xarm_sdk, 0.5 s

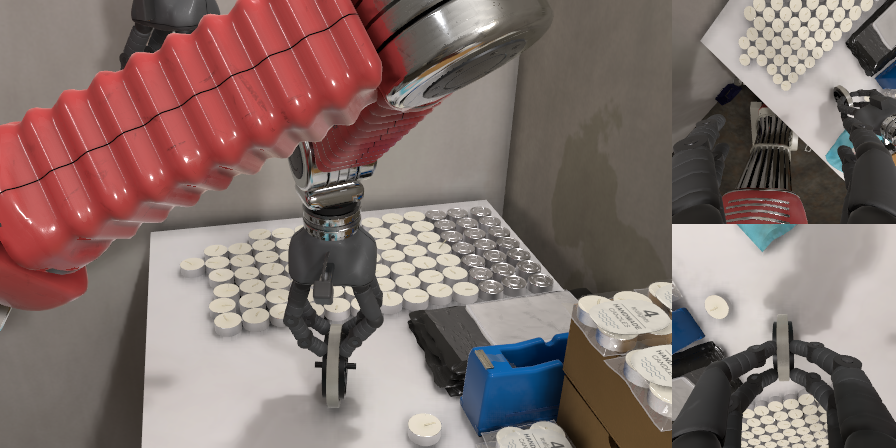R 459 -283 813, 8 4 -100, -48 88 0, 11, tips 19 -14 145, 18 14 145, -18 14 145, -18 -15 145. L 465 -77 1047, 0 0 -100, 0 -100 0, 126, tips 18 74 147, 18 -74 147, -18 -74 147, -18 74 147. Camera -117 -675 1323, 73 49 -47, 56 -83 -1
right.set_servo_cartesian([458.9, -283.0, 812.9, 180.0, 5.1, -151.2])
right.set_gripper_position(76)
right.move_thumb(18.5, -13.6, 144.9)
right.move_index(18.4, 13.7, 144.9)
right.move_middle(-18.4, 13.9, 145.1)
right.move_ring(-18.4, -14.8, 145.4)
left.set_servo_cartesian([465.4, -76.7, 1046.8, 180.0, 0.1, 0.0])
left.set_gripper_position(850)
left.move_thumb(18.4, 74.0, 146.6)
left.move_index(18.4, -74.0, 146.6)
left.move_middle(-18.4, -74.0, 146.6)
left.move_ring(-18.4, 74.1, 146.5)

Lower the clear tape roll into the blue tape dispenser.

right.set_servo_cartesian([463.9, -290.4, 848.4, 182.5, 3.0, -146.0])
right.set_gripper_position(0)
right.move_thumb(18.5, -10.3, 143.7)
right.move_index(18.4, 5.8, 141.9)
right.move_middle(-18.4, 5.9, 142.0)
right.move_ring(-18.4, -5.8, 142.2)
left.set_servo_cartesian([465.6, -76.9, 1046.8, 180.0, 0.1, 0.0])
